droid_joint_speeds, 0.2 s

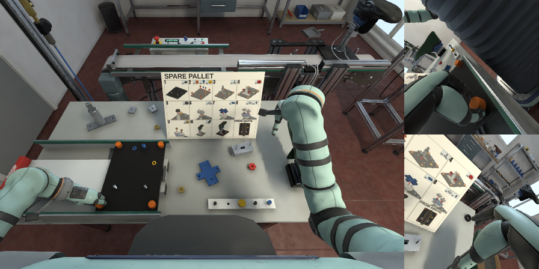R joints 19 15 -6 118 42 -126 75, 457 -250 241, 0 0 -100, 94 -34 1, 81, tips 13 -10 103, 18 89 104, 3 90 105. L joints -18 50 -3 107 112 -91 -60, 223 348 88, 0 0 -100, -1 100 0, 10, tips 13 -23 104, 13 -54 105, 6 -38 53. Torso joints 377. Base. Head 0 54. Camera 74 1 717, 57 0 -82, 0 -100 0

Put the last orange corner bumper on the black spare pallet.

[0.00, 0.00, 0.00, 0.00, 0.00, 0.00, 0.00, 0.00, 0.000, 0.000, 0.000, 0.000, 0.000, 0.000, 0.000, 0.000, 0.000, 0.03, -0.04, -0.03, -0.07, -0.03, 0.01, -0.05, 1.00, 0.000, 0.008, 0.003, -0.002, -0.007, 0.004, 0.000, 0.000, 0.000, 0.000, 0.000, 0.000, 0.00, 0.00, 0.00]
